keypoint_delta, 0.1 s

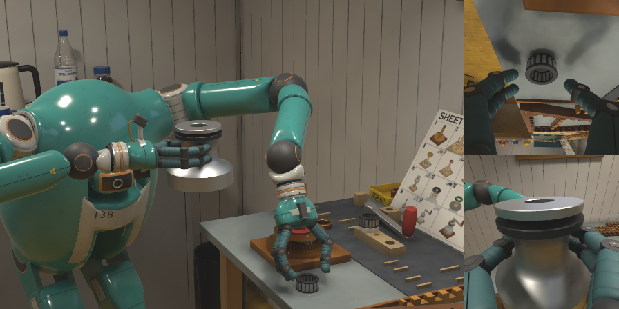R -76 376 1421, 94 1 35, 35 -1 -94, 64, tips 0 -41 145, 12 40 146, -12 40 146. L 142 617 1363, 18 89 -41, 92 -1 39, 63, tips 0 40 146, 12 -39 147, -12 -40 146. Base. Camera 659, 0 26 96, 100 2 0

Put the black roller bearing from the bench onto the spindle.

R500498501504500486494500513t500536490i500471493m500471493 L500514500504500502496500498t500500500i500499500m500499500 B500500500
